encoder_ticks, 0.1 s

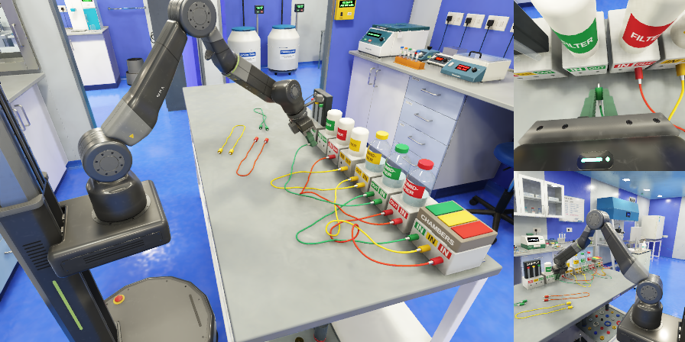R joints -7 49 76 -18 28 32, 736 -10 54, 46 -9 -88, -19 -98 0, 13. Torso joints 469. Base. Camera 125 -812 547, 37 77 -53, 90 -44 -2
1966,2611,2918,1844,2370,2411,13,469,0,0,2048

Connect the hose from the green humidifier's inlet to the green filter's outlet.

1969,2628,2892,1851,2378,2400,0,469,0,0,2048
